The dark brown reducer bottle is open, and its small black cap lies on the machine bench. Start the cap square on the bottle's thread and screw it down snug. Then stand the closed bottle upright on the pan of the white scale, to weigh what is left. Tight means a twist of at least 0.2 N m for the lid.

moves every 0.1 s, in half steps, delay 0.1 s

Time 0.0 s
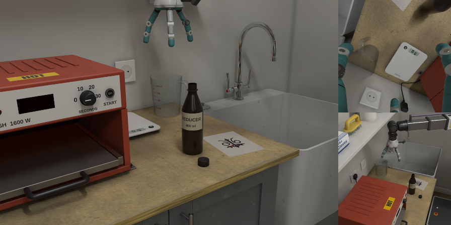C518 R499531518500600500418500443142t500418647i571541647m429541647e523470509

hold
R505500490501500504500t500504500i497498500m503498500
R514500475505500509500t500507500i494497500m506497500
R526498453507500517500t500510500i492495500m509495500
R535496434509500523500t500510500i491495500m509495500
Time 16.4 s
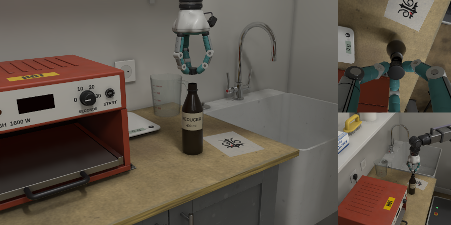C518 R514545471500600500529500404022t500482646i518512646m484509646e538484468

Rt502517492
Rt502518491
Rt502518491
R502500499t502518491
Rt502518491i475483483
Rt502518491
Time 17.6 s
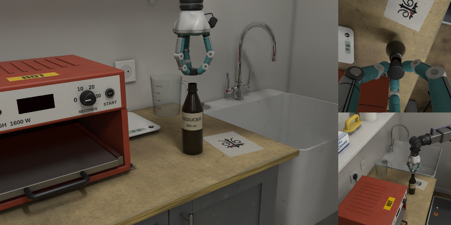C518 R514547471500600500529500404022t500482646i518512646m484509646e539484468

R500546500t502518491e499546498
R500538500t502518491e499538498
R500522500t502519491m519491490e499522498
Rt500521489i476486487m524488486
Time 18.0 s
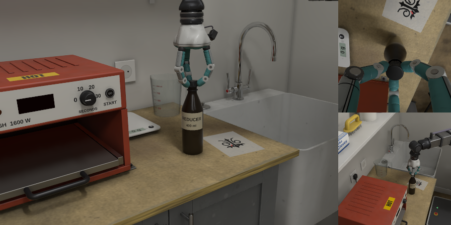C518 R514555470500600500529500404022t500481647i518510645m483508645e539493468

hold
Rt500523488i473483483m526486483
Rt500524486i470481479m529484480
Rt500525486
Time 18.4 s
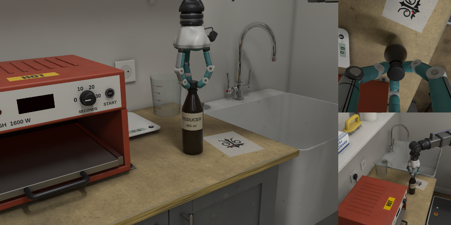C518 R514555470500600500529500404022t500483646i518512646m484509645e539494467

R498502501500512500500
R498500501500528500500
R498500501500550500500
R499502502500568500500
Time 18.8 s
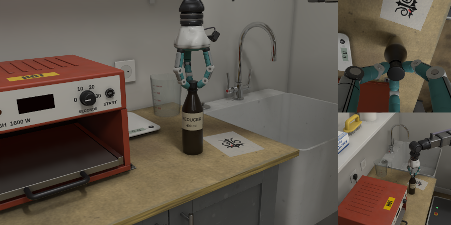C518 R514555470500600500516500401022t500483646i518512646m484509645e539494467

R501502502500582500500
R501500502500590500500
R500500500500594500500
R500500500500594500500
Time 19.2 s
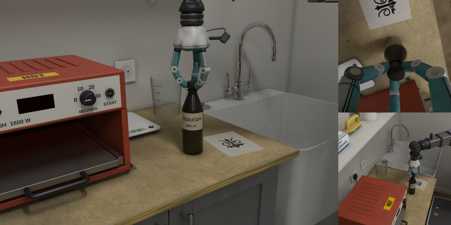C518 R515555471500600500459500409022t500483646i518512646m484509645e539494468

R500500500500594500500
R500500500501594502500
R500500500501594502500
R500500500500594500500
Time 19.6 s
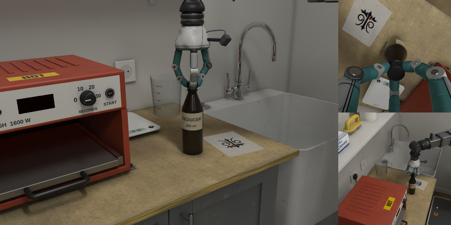C518 R515555471500600500411500454022t500483646i518512646m484509645e539494468

R500500500500586500500
R500500500500574500500
R500500500500556500500
R500500500500540500500
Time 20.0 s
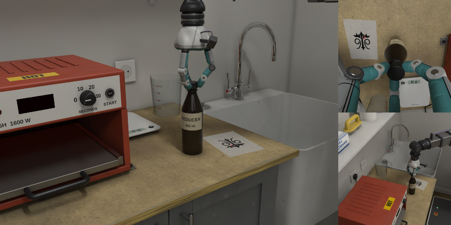C518 R515555470500600500400500509022t500483646i518512646m484509645e539494467

R500500500500524500500
hold
hold
hold
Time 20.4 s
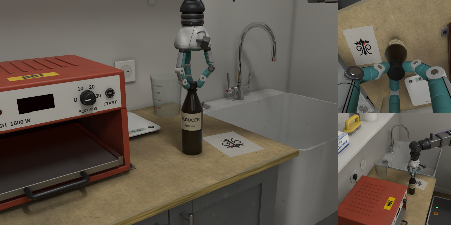C518 R515555470500600500403501523022t500483646i518512646m484509645e539494467

R500502500
R500504500
hold
hold
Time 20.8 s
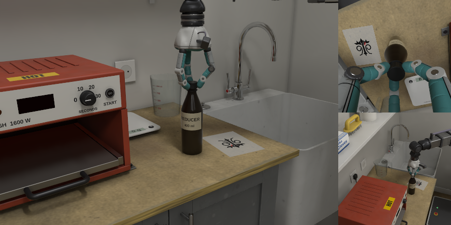C518 R515556470500600500403500523022t500483645i517513646m484508645e539494467

hold
R500502500500518500500
R500502500500540500500
R500502500500564500500
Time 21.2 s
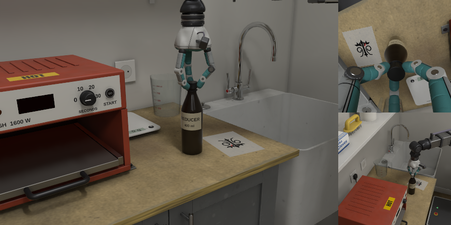C518 R515556470500600500405500531022t500483645i517512646m484509645e539494468

R499502498500582500500
R499502498500594500500
R499502498500602500500
R499502498500606500500t500524487
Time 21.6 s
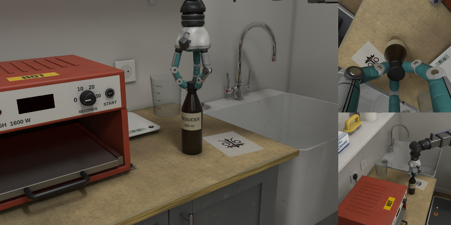C518 R515556470500600500438500579022t500483645i518512646m484509645e540494467

R498500499500606500500
R498500499500606500500
R498500499500608500500
R500500500500608500500
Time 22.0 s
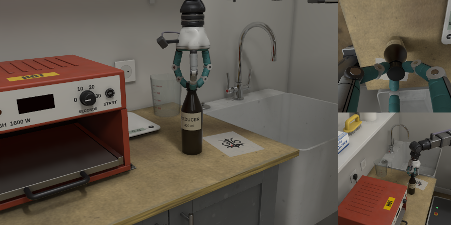C518 R515556470500600500509500600022t500483646i518512646m484509645e539494467

R498500501500604500500
R498500501500592500500
R498500501500576500500
R500500500500556500500
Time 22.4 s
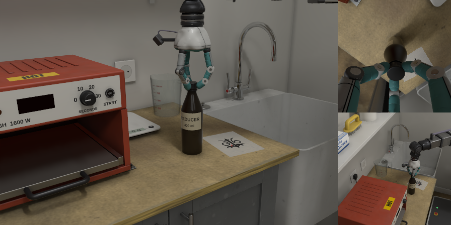C518 R514556470499600500571501571022t500483646i518512646m484509645e539494467

R500500500499540498500
R500500500499522498500
hold
hold
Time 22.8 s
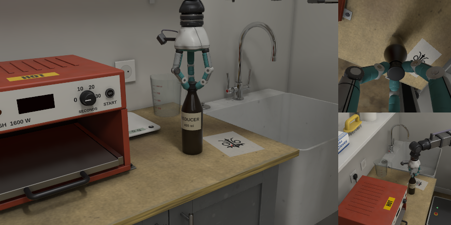C518 R514556470500600500585500552022t500483646i518512646m484509645e539494467

R500500500500502500500t500519490i476486486m523487486
R500500500500506500500t500507497i491495496m508495496
R500500500500506500500t500499500i500500501m500500501
Ri501500500m499500500
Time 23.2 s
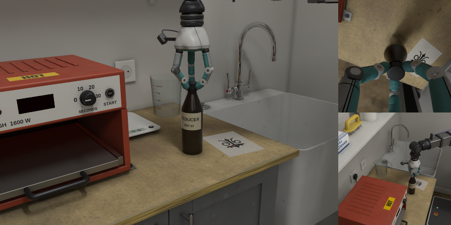C518 R515556470500600500587500550023t500482646i519512646m484509646e539494467

R500500500500490500500t500499500
R500500500500472500500i500500499m499500499
R500500500500454500500t500497500i502501500m498501500
R500500500500440500500t500492500i506503500m494504500
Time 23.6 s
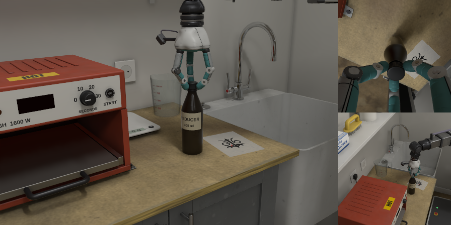C518 R515556470500600500580500560027t500480646i520513646m482509646e539494467

R500500500500430500500t500487500i511505500m490507500
R500500500500426500500t500487500i511505500m489507500
R500500500500432500500t500488500i511505500m489507500
R500500500500444500500t500489500i510505500m490506501
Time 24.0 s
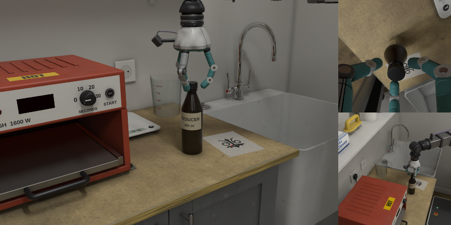C518 R514556470500600500541500591051t500467646i530518646m472516646e539494467

R500500500500460500500t500489500i510506500m490506500
R500500500500472500500t500489500i510506500m489506500
R500500500500486500500t500492500m492505500
Ri504502500
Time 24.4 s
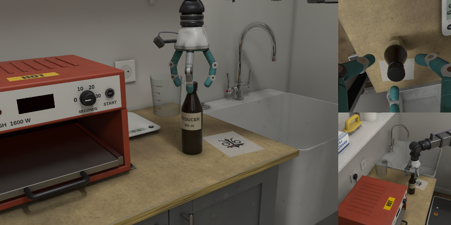C518 R514556470500600500515500599078t500453646i541524646m460523646e539494467

R500500500500500500500i501500500
hold
R500502500
R500510500e500510500
R500524500e500524500
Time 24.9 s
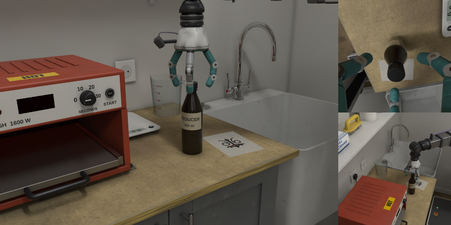C518 R514556470500600500515500599084t500450646i544525646m457525646e539494467

R500540500e500538500
R500552500e500546500
R500562500e500548500
R500558500e500546500
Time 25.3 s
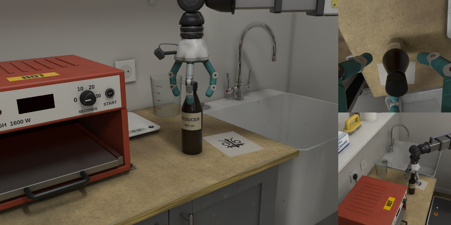C518 R514564470500600500515500599084t500450646i544525646m457525646e539501467

R500560500e500546500
R500558500e500546500
R500552500e500546500
R500538500e500538500
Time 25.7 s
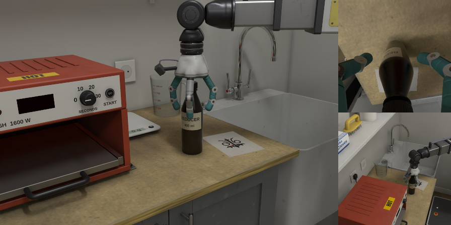C518 R514574470500600500515500599084t500450646i544525646m457525646e539511467

hold
hold
hold
hold
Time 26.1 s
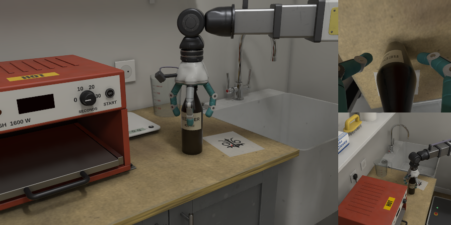C518 R514578470500600500515500599084t500450646i544525646m457525646e539516467

hold
hold
R500504500
hold
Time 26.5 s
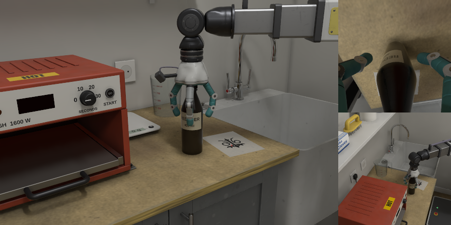C518 R514578470500600500515500599084t500450646i544525646m457525646e539516467

hold
hold
hold
R498504501501522502500
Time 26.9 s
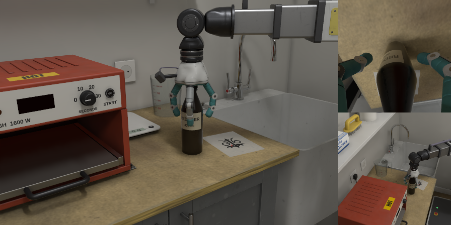C518 R515578470500600500515500599084t500450646i544525646m457525646e538516467

R496504501501546502500
R496502501500566500500
R496502501500576500500
R496502501501576502500
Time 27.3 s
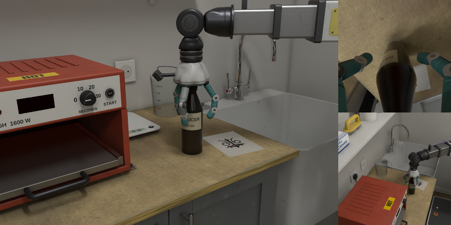C518 R514578470501600500547500588084t500450646i544525646m457525646e538517467

R499502502501564502500
R498502501500540500500
hold
hold
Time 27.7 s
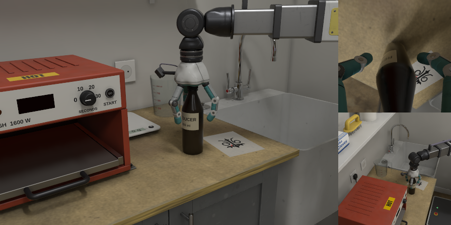C518 R514578470501600500576499565084t500450646i544525646m457525646e538516467

hold
R496504501
hold
hold
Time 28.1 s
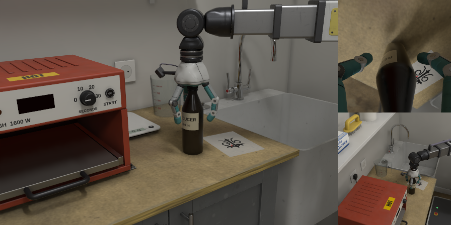C518 R514578470500600500576500565084t500450646i544525646m457525646e538517467

hold
hold
R496502501501522502500
R496502501501540502500
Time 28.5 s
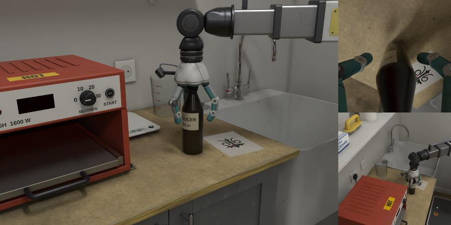C518 R514578470500600500576499564084t500450646i544525646m457525646e538517467

R496504501500550500500
R496504501500550500500
R496502501500534500500
R496502501500516500500
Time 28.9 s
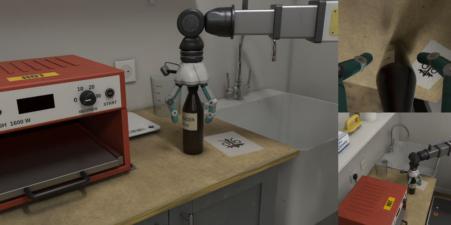C518 R514578470500600500593500537084t500450646i544525646m457525646e538517467

hold
hold
hold
R494498502
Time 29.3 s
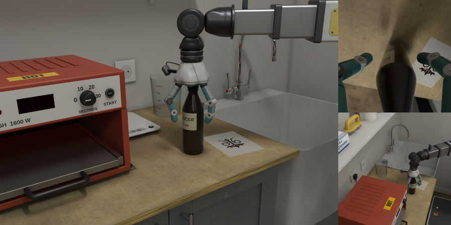C518 R514578470500600500594500534084t500450646i544525646m457525646e538517467

R494494502
R496492501
hold
hold
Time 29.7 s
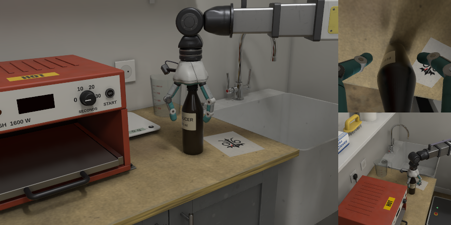C518 R514577470500600500594500534084t500450646i544525646m457525646e538515467

hold
hold
R502500499499496504500t500502500i498499500m502499500
R502500499501492510500t500501500i499499500m501499500
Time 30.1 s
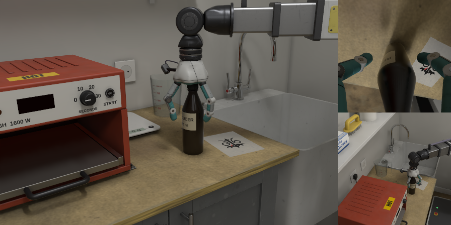C518 R514577470500600500594500534084t500450646i544525646m457525646e538515467

R504498501502486514500t500508499i490494499m510494499
R504496501503482518500t500501500i499499500m501499500
R506494500504478520500t500504500i495498500m505497500
R506492500506476521500t500499501i502501501m498501501
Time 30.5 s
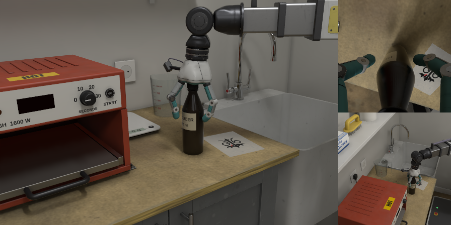C518 R514576470489599501589509544073t500455646i539522646m462522646e544515467

R506492500507476523500
R506490500509478523500
R506490500507480519500
R504490501506484515500
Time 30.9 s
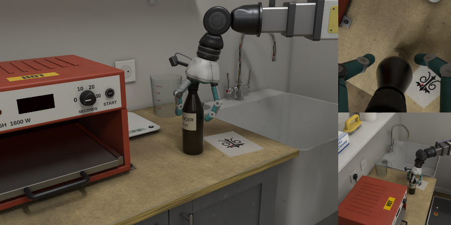C518 R515574470473596503579520559075t500454647i540523647m461522647e555515465

R502494499505488511500
R500494500505492509500
hold
hold
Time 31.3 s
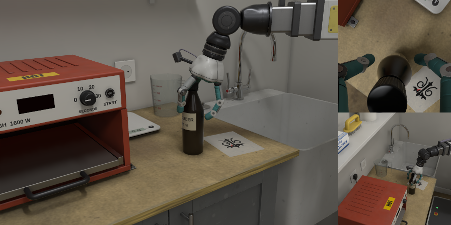C518 R515573470466594504572523566075t500454647i540523647m461522647e560515465

hold
Rt500504500i497498500m503498500
Rt500505500i495498500m505497500
Rt500505500i495498500
Rt500505500i495498500m505497500
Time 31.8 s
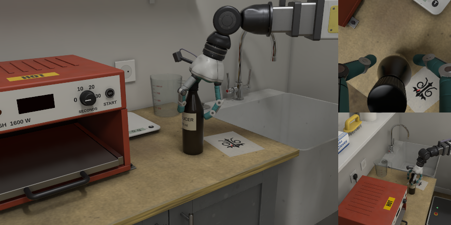C518 R515573470466594504572523566068t500458647i537521647m464521647e561515465

Rt500505500i495497500m501499500
Rt500506500i495497500
Rt500506500i495497500m499501500
Rt500506500i495497500
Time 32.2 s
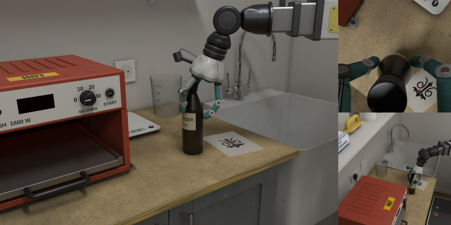C518 R515573470466594504572523566059t500464647i531518647m465520647e561515465

Rt500506500i495497500
Rt500502499i498499499m502499499
Rt500511496i487492495m515491496
Rt500520492i475485488m527484490
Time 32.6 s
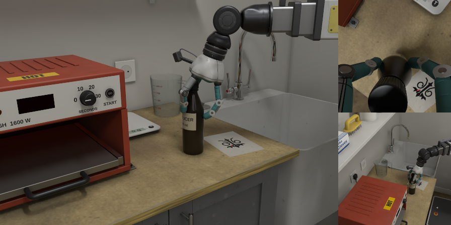C518 R515573470466594504572523566056t500467647i529518647m465520647e561515464

Rt500527488i468480482m534480484
hold
hold
Ri469482483
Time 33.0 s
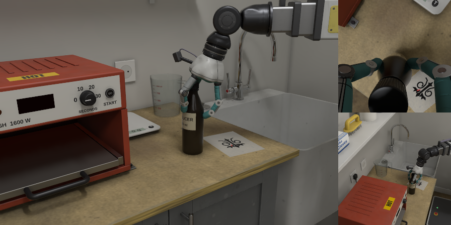C518 R515573470466594504572523566051t500469646i527516646m467519646e561515465

hold
hold
R502496499
R502482499e502482501
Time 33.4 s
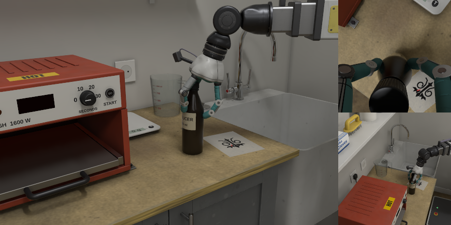C518 R515573470466594504572523566051t500469646i527517646m467519646e561515465

R500464500e501466502
R500454500e501456502
R500454500e501456502
R500468500e501468502
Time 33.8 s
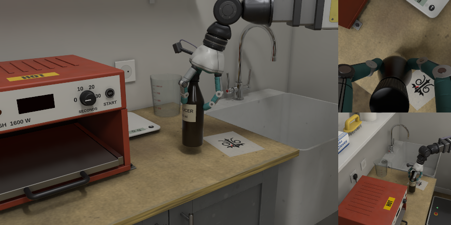C518 R515566470466594504572523566051t500469646i527517646m467519646e561509465

hold
R501498502i470480482m533482484
hold
R502500499
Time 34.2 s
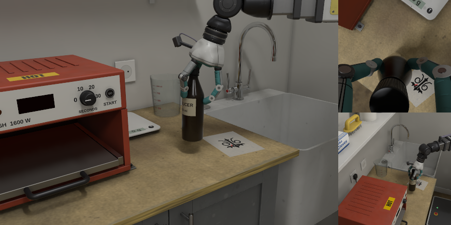C518 R515563470466594504572523566051t500469646i527517646m467519646e561505465

hold
R497500503
R481500512500502500500
R463500523500504500500
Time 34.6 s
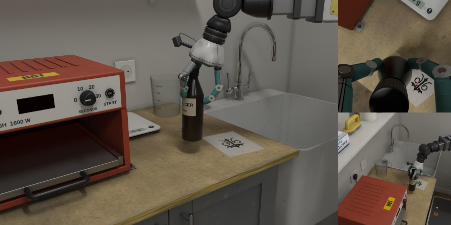C518 R515563471466594504572523565051t500469646i527516646m467519646e561505465

R444500537500506500500
R432500547500506500500
R424500553500508500500
R422500560500508500500
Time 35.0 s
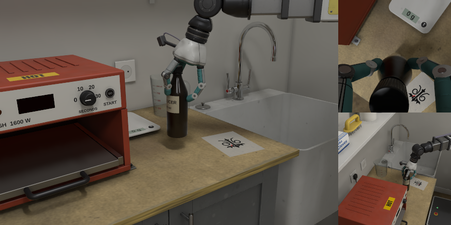C518 R503563479467594506575523562051t500469646i527516646m467519646e550505470

R420498563501508502500
R421498566501508502500
R424498568500508500500
R426500569500508500500
